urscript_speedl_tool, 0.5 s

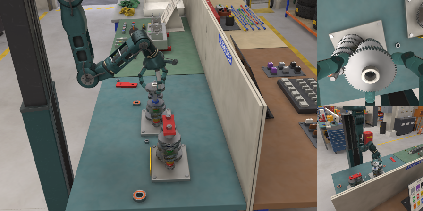R -39 686 1362, 0 100 0, -69 0 -73, 78, tips 0 -46 152, 41 24 152, -42 24 152. Base. Camera 914, -2 50 87, 100 4 0

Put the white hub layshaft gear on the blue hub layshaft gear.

speedl(in_tool([0.000, 0.000, 0.096, 0.00, 0.00, 0.02]), a=5)
rq_move(146)
set_thumb([0.000, -0.012, 0.006])
set_index([0.014, 0.009, 0.009])
set_middle([-0.015, 0.007, 0.008])
set_base([0.000, 0.000, 0.000])
